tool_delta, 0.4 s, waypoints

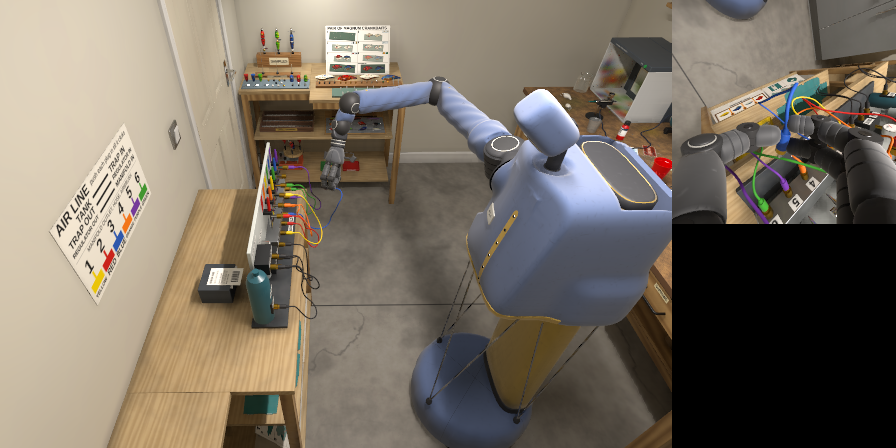R -25 1108 1377, -17 82 -55, -31 -58 -76, 5, tips 0 -15 157, 15 12 159, -15 13 160. Base. Camera 2076, 0 69 73, 100 0 0

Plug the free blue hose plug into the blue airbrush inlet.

R489522466523502480495t500516489i500486492m500485491 B500500500
